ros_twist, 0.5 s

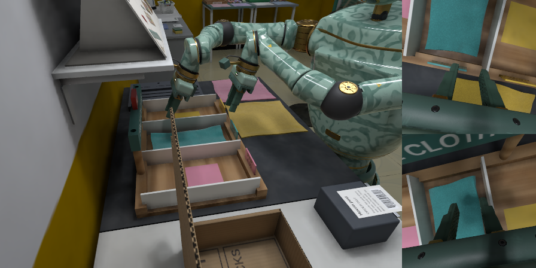R 683 -259 123, 42 -15 -89, -34 -94 0, 34. L 491 -187 125, 30 -11 -95, -34 -94 0, 34. Base. Camera 952 407 522, -41 -71 -57, -86 51 -1

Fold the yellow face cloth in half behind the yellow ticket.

right_twist: {linear: {x: -0.096, y: 0.073, z: 0.006}, angular: {x: 0.11, y: 0.31, z: 0.00}}
right_gripper: {position: 0.042}
left_twist: {linear: {x: -0.099, y: 0.078, z: 0.006}, angular: {x: 0.08, y: 0.23, z: 0.00}}
left_gripper: {position: 0.041}
cmd_vel: {linear: {x: 0.000, y: 0.000}, angular: {z: 0.000}}
